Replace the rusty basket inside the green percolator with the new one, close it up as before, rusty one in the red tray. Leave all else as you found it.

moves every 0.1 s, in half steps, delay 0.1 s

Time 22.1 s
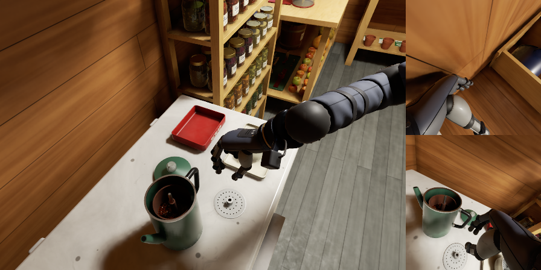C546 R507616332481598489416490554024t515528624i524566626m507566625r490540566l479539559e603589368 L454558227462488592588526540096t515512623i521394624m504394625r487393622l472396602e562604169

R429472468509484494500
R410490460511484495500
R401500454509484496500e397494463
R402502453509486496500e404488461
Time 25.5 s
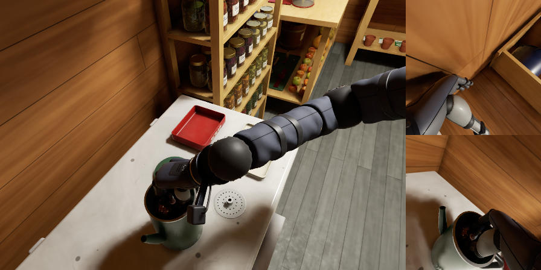C546 R475625317488599499407489535008t515533625i524556626m507556625r490540566l479539559e572592353 L454558227462488592588526540096t515512623i521394624m504394625r487393622l472396602e562603168

R500498500i498494498m499496498r500500497
R500484500t501510497r500500497l501500497
R500462500i498493498e489486513
R500432502t501510497r500500497e479476517
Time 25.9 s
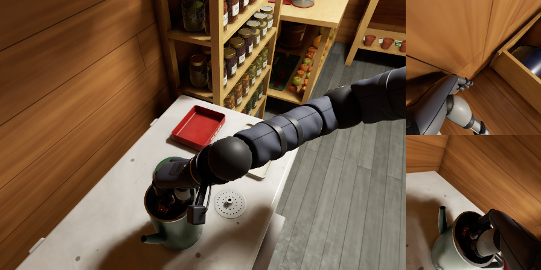C546 R475624317488599499407489535006t515535624i524556626m506556625r490540562l479539556e571591353 L454558227462488592588526540096t515512623i521394624m504394625r487393622l472396602e562603168

R500410502r500500497l500500498e473470515
R500402502t501511497m500495498e470468511
R501412506t501513496i498492497r500501498l500501498e474470510
R506436532500502498500e493474520
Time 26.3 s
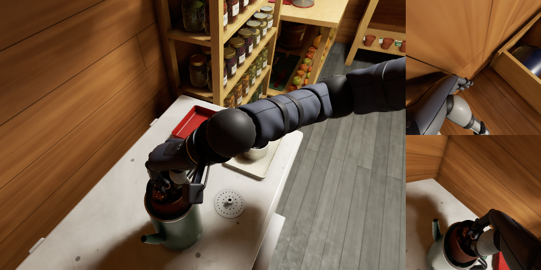C546 R475607318488599499407489535006t515535624i524555626m506556625r491540559l479539553e566586357 L454558227462488592588526540096t515512623i521394624m504394625r487393622l472396602e562604169

R509460562500504498500r499501499l500501499e514478534
R512480592500508500500m500494497r499501499l500501499e535482545
R514492608500510500500e546482547
R515498614500510500500
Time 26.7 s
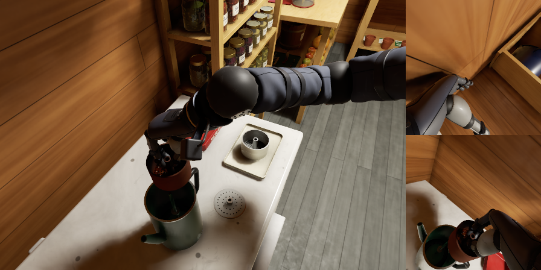C546 R477598329489599499408490538005t514535624i524555626m506556625r490541557l479540552e568581363 L454558227462488592588526540096t515512623i521394624m504394625r487393622l472396602e562604169

R515500614500510500500t502513496r500501499l500501499
R514502612500512500500
R514504612500514500500
R514508612500514500500
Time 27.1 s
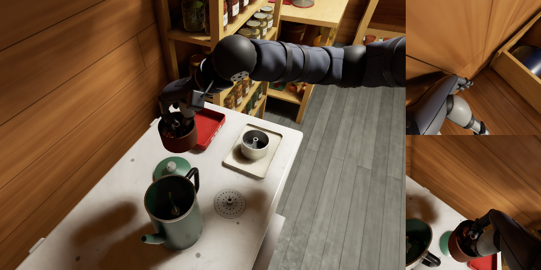C546 R480597353489599500411490545005t515535624i524555626m506555625r490542556l478541551e579577371 L454558227462488592588526540096t515512623i521394624m504394625r487393622l472396602e562603168

R514512612500514502500
R516520611500514502500e536484522
R515530607500512500500
R515540603502512500500
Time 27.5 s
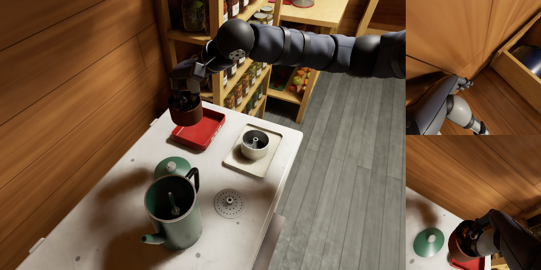C546 R483600377488599501416490554005t515535624i524555626m506555625r490542556l478542551e587574376 L454558227462488592588526540096t515512623i521394624m504394625r487393622l472396602e562604168

R513554596502512500500
R510570584500512500500
R509584570500512500500
R506596552500510502500
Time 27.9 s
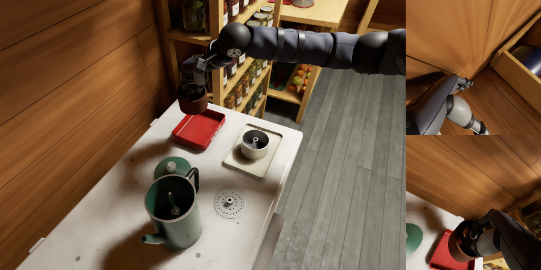C546 R486612398489599502421490561005t515535624i524555626m506555625r490542556l478542551e591575377 L454558227462488592588526540096t515512623i521394624m504394625r487393622l472396602e562604169

R504598534502508501500
R504584516502506500500
R501560504500504500500
R500530500
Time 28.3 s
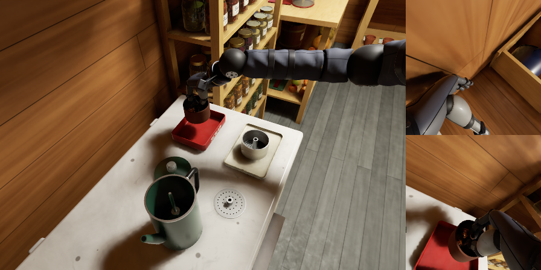C546 R487631406489599503425490565005t515535624i524555626m506555625r490542556l478542551e590580373 L454558227462488592588526540096t515512623i521394624m504394625r487393622l472396602e562604169

R500508498
hold
hold
R500516500
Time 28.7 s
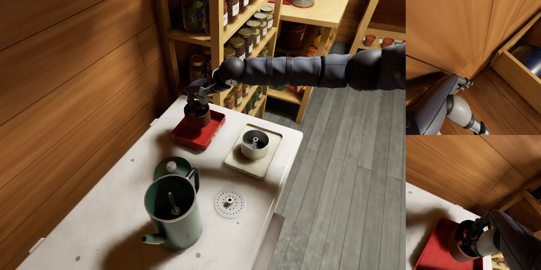C546 R487635406489599503426490566005t515535624i524555626m506555625r490542556l478542551e589582372 L454558227462488592588526540096t515512623i521394624m504394625r487393622l472396602e562604169

R500534500
R500544498e492508492
R500544498
R500536500
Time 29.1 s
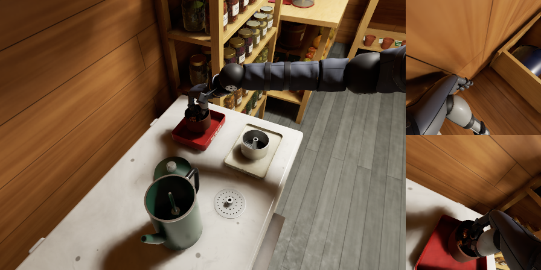C546 R487641406489599502426490566005t515535624i524555626m506555625r490542556l478542551e588583371 L454558227462488592588526540096t515512623i521394624m504394625r487393622l472396602e562604169

R502528500
hold
R502504500
R500500500
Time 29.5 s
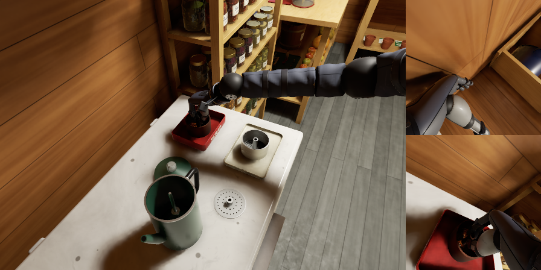C546 R487647406489599503426490566005t515535624i524555626m506555625r490542556l478542551e587584369 L454558227462488592588526540096t515512623i521394624m504394625r487393622l472396602e562604169

hold
Rt501510497i499494498m500496499r500501500
Rt500503499i500498499m500499499
R500498500t500499500i500501500m500501500r500499500
Rt500498500i499502500m500502500r500499500
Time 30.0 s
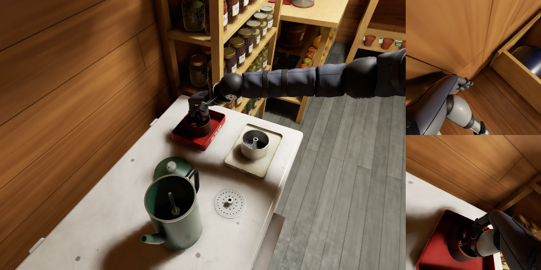C546 R487647406489599503426490566006t515535624i525555626m507556625r490543556l478542551e587584369 L454558227462488592588526540096t515512623i521394624m504394625r487393622l472396602e562604169

R500498500t500497500i500503500m500503500
Rt500496500i500504500m500504500
Rt500493500i500511499m500509500r500500503l501498502
Rt501496500i499509499m500507500r500499503l500498505
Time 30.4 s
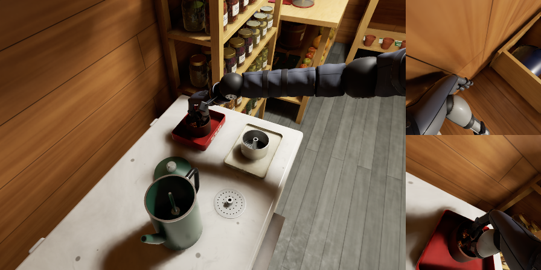C546 R487647406489599503426490566013t514531624i524558626m506559625r490542556l478542551e587584369 L454558227462488592588526540096t515512623i521394624m504394625r487393622l472396602e562604169

Ri499506500r500499507l500499504
R500496500l500499506
R500480500
R502462500i500499500r500500502l501500504
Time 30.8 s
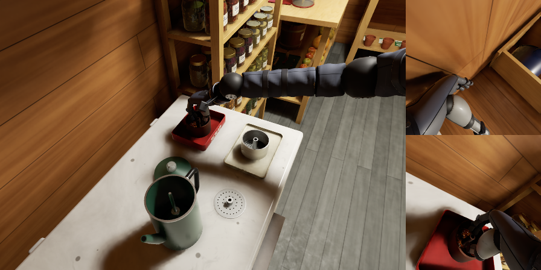C546 R487646406489599503426490566024t515527624i524567626m506566625r490540562l478540556e587584369 L454558227462488592588526540096t515512623i521394624m504394625r487393622l472396602e562604169

R515450492r500500502
R531448482500502500500l500500501
R558456468r500500502
R582468456500502500500
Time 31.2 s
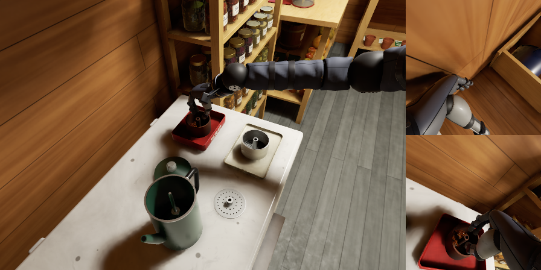C546 R490637405489599503426490566024t515527624i524566626m506566625r490541565l479539559e593582372 L454558227462488592588526540096t515512623i521394624m504394625r487393622l472396602e562604169

R595482448500504500500e598484515
R597492448
R596500446500504498500
R596504446
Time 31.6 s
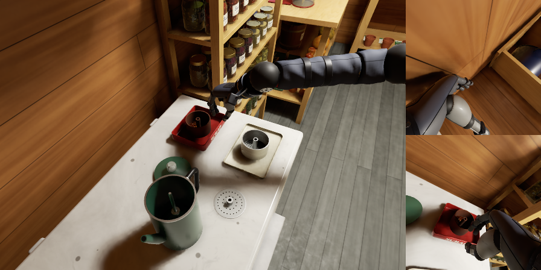C546 R508632395488599504428489568024t515527624i524566626m506566625r490540566l478539560e613579375 L455558227462488592588526540096t515512623i521394624m504394625r487393622l472396602e562604168

R594510447498504500500
R589516452
R567522463
R542526478500500498500e526486498
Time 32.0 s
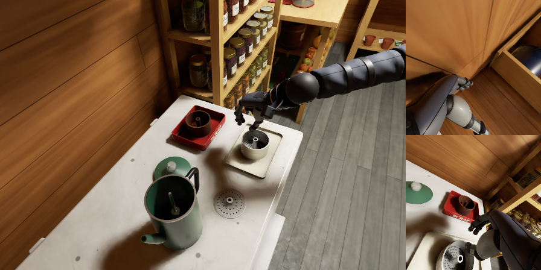C546 R528634384488599504429489570024t515527624i524566626m506566625r490540566l478539560e631574375 L454558227462488592588526540096t515512623i521394624m504394625r487393622l472396602e562604168

R516518490
hold
hold
R502500500
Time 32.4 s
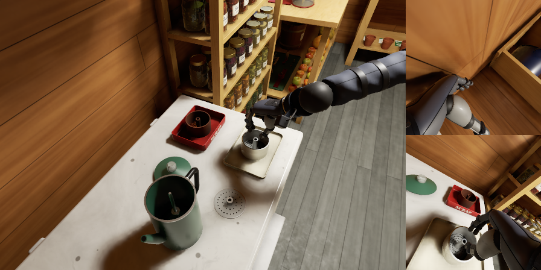C546 R533637381489599504429489570024t515527624i524566626m506566625r490540566l478539560e634572375 L454558227462488592588526540096t515512623i521394624m504394625r487393622l472396602e562604169

R502502500
R500516498
R500530498
R500534498
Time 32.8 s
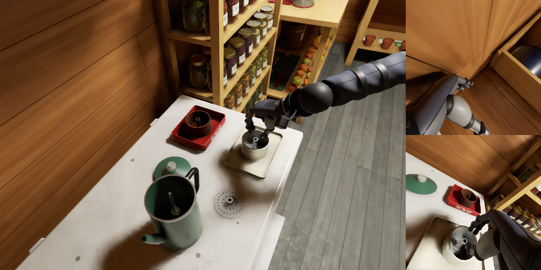C546 R533639380489599504429489570024t515527624i524566626m506566625r490540566l478539560e634573374 L455558227462488592588526540096t515512623i521394624m504394625r487393622l472396602e562604169

R500530500
R502526500
R502520500
R500510498
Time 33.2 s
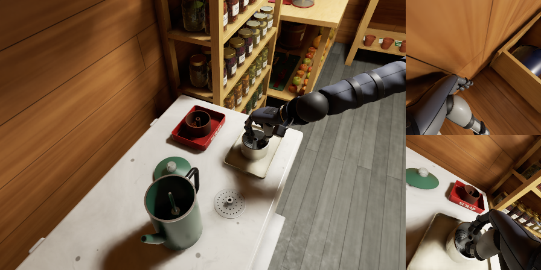C546 R534645380489599504429490570024t515527624i524566626m506566625r490540566l478539560e634576372 L454558227462488592588526540096t515512623i521394624m504394625r487393622l472396602e562604169

hold
R500500500
hold
Rt500504500i500495500m500496500
R500500502t500505500i500494500m500495500
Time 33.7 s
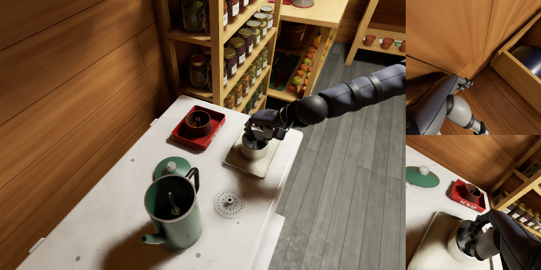C546 R534647380489599504429489570024t515527624i524566626m506566625r490540566l478539560e633577371 L454558227462488592588526540096t515512623i521394624m504394625r487393622l472396602e562604169

R500502502i500494499
Rt500504500i500493499m500495500
Rt500504500i500494500m500495500
Rt500504500m500495500
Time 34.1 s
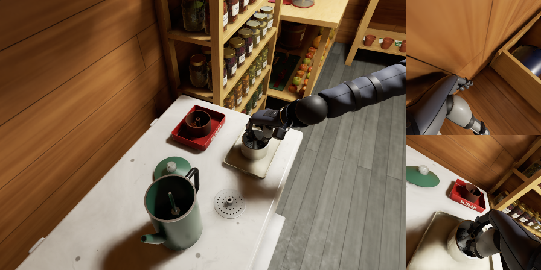C546 R534647380489599504429489570012t515533624i524558625m507560625r490540566l478539560e633577371 L454558227462488592588526540096t515512623i521394624m504394625r487393622l472396602e562604169

Rt500499500i500501500m500495500
Rm500495500
Rt500504499i499496499m500499499
Rt501511497i499493498m500499498r500500498l501500499
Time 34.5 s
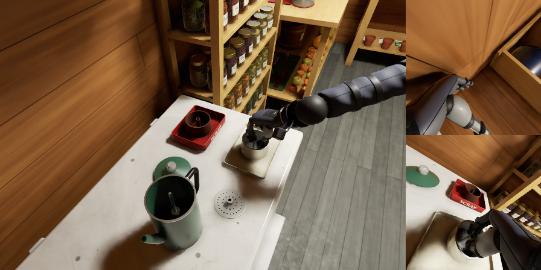C546 R534647380489599504429489570010t515532625i524558626m507555626r490540566l478539560e633577371 L454558227462488592588526540096t515512623i521394624m504394625r487393622l472396602e562604169

Ri499494499r500500497l501500497
Rt501510497i499494498m499498499
Rt501510497m499497499r500500497l501500497
R498496500i499493498m499496499r500500497l501500497
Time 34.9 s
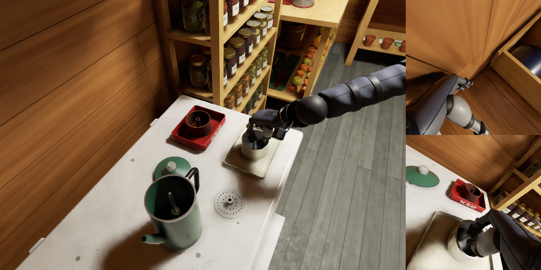C546 R534647380489599504429489570006t515535624i524557626m506556625r490540564l479539557e633577371 L454558227462488592588526540096t515512623i521394624m504394625r487393622l472396602e562604169

R500482498
R500460498t502510497r500500497l500500498
R498430499500498500500l500500498
R495404495500494500500i498493497r500500497
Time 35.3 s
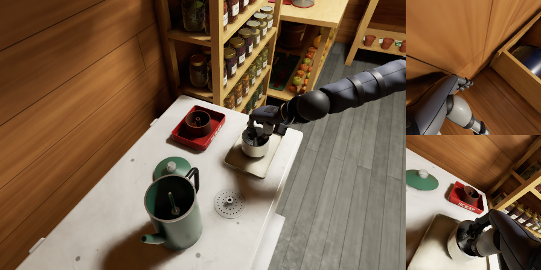C546 R533641380489599504429489570006t514535624i525556626m506555625r491540560l479539554e634575372 L454558227462488592588526540096t515512623i521394624m504394625r487393622l472396602e562604169

R488394486500492500500t503512497i498492497m500496498l500501498e495446532
R478394477500490500500t503513496r499501498e486458528
R466402463500488498500e471486517
R456412453500486498500l500501499e457510508
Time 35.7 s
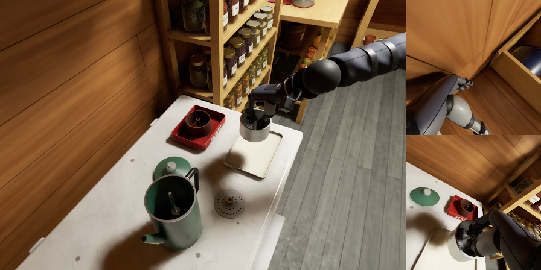C546 R530619377488599503425489565005t515535624i525556626m506555625r490541558l479540552e633565378 L454558227462488592588526540096t515512623i521394624m504394625r487393622l472396602e562604169

R445426441500486500500r500501499e439532502
R439438432500486500500
R431452426498486500500
R428466423498484500500i497491497r500501499l500501500
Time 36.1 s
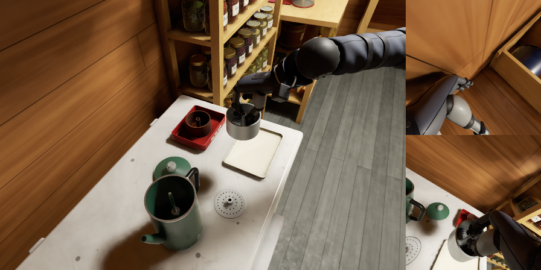C546 R518604363489599502419489557005t515536624i525556626m506555625r490542557l479541551e621571379 L454558227462488592588526540096t515512623i521394624m504394625r487393622l472396602e562603168

R426478421500484500500
R425484419500484500500
R425490417500484500500
R425496417500486502500
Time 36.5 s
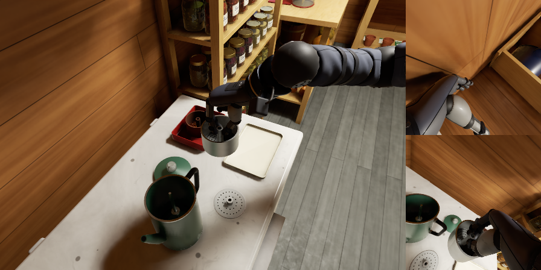C546 R502600346489599500412490547005t515536624i524556626m506555625r490542556l478542551e598581374 L454558227462488592588526540096t515512623i521394624m504394625r487393622l472396602e562603168

R425500417500488502500e406516459
R425500419500488500500
R426500421500488500500
R430502422498490500500
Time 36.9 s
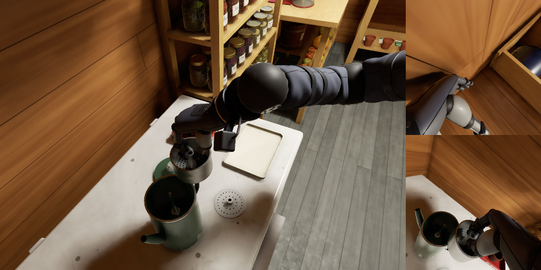C546 R486599329489599500408490539005t515536624i524556626m506555625r490542556l478542551e578585365 L454558227462488592588526540096t515512623i521394624m504394625r487393622l472396602e562604169

R446508439499494502500
R464512459500496502500
R483508481
hold
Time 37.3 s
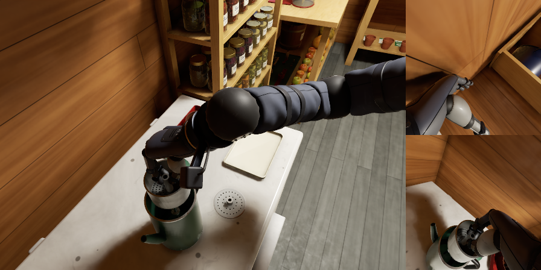C546 R475601317489599499407490535005t515536624i524556626m506555625r490542556l478542551e565586355 L454558227462488592588526540096t515512623i521394624m504394625r487393622l472396602e562604169

Rt503512496i498490495r500501500
hold
R500500500
R500504498
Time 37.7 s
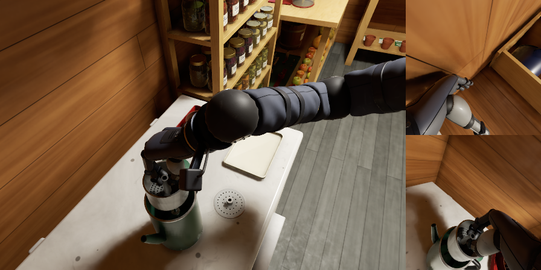C546 R475601317488599499407489535005t515535624i524555625m506555625r490543556l478542551e565586355 L454558227462488592588526540096t515512623i521394624m504394625r487393622l472396602e562604169

R498508499
R500510500
R500510500
R500510500
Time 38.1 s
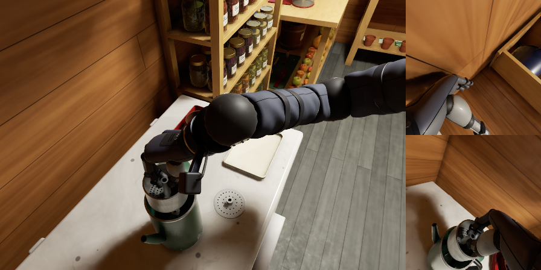C546 R475603317488599499407489535005t515535624i524555625m506555625r490543556l478542551e565587354 L454558227462488592588526540096t515512623i521394624m504394625r487393622l472396602e562604169

R500510500
R500510500
R500512502
hold
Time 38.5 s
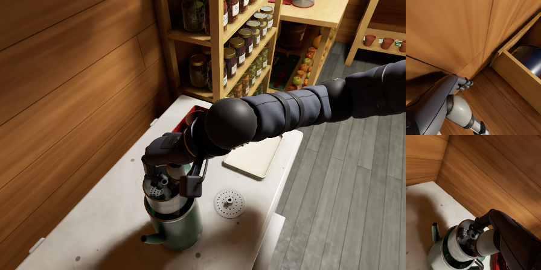C546 R475605317488599499407489534005t515536624i524556625m506555625r490543556l478542551e566587354 L454558227462488592588526540096t515512623i521394624m504394625r487393622l472396602e562604169

R500500502
hold
hold
hold
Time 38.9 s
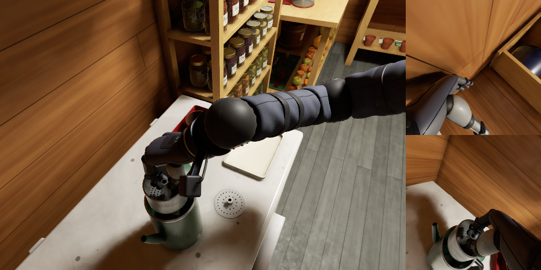C546 R475605317488599499407489535005t515536624i524556625m506555625r490543556l478542551e565587354 L454558227462488592588526540096t515512623i521394624m504394625r487393622l472396602e562604169

R502500500
hold
R500498502
R499488504
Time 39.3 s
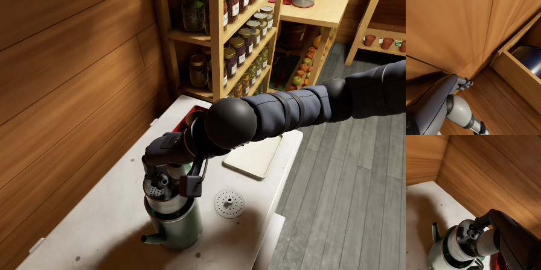C546 R475604317488599499407489535005t515536624i524556625m506555625r490543556l478542551e565587354 L454558227462488592588526540096t515512623i521394624m504394625r487393622l472396602e562604169

R493480512
R480482529
R471490544
R472496546
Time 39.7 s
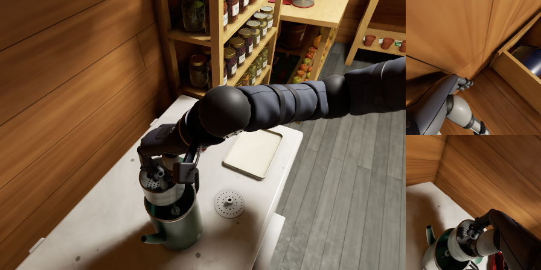C546 R472601321488599499407489535005t515536624i524556625m506555625r490543556l478542551e564586355 L454558227462488592588526540096t515512623i521394624m504394625r487393622l472396602e562604169

R479498534
R492498516
hold
hold
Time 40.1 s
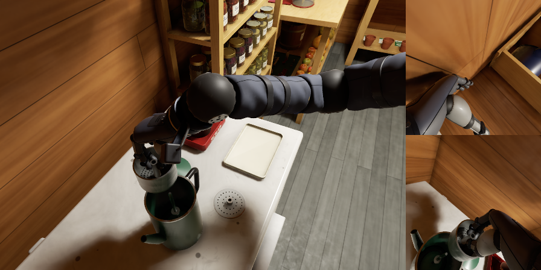C546 R469601327488599499407490535005t515536624i524556625m506555625r490543556l478542551e564584357 L454558227462488592588526540096t515512623i521394624m504394625r487393622l472396602e562604169

hold
R507500488
R519502475
R528502464
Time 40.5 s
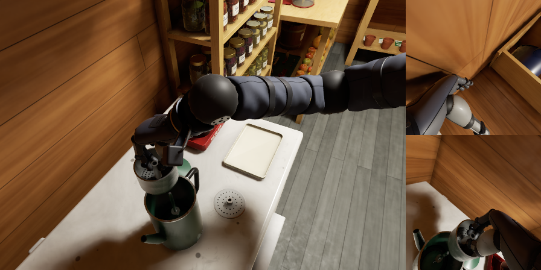C546 R470601325488599499407489535005t515536624i524556625m506555625r490543556l478542551e564584357 L454558227462488592588526540096t515512623i521394624m504394625r487393622l472396602e562604169

R531502460
R525508467
R514510480
R504506493
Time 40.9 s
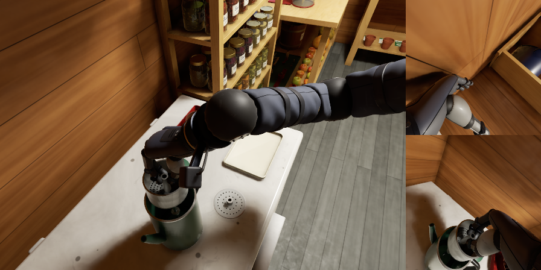C546 R476602318488599499407489535005t515536624i524556625m506555625r490543556l478542551e565587355 L454558227462488592588526540096t515512623i521394624m504394625r487393622l472396602e562604169

R501502498
hold
hold
hold
R500504500
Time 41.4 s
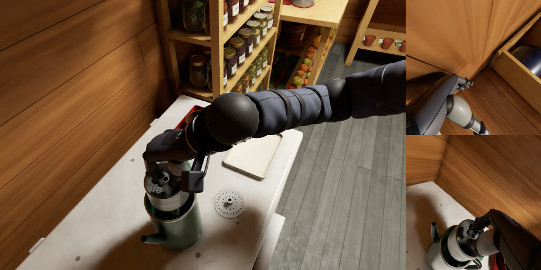C546 R476603317488599499407489535005t515536624i524556625m506555625r490543556l478542551e566588354 L454558227462488592588526540096t515512623i521394624m504394625r487393622l472396602e562604169

R500510500
R502512500
R502510501
R500510502
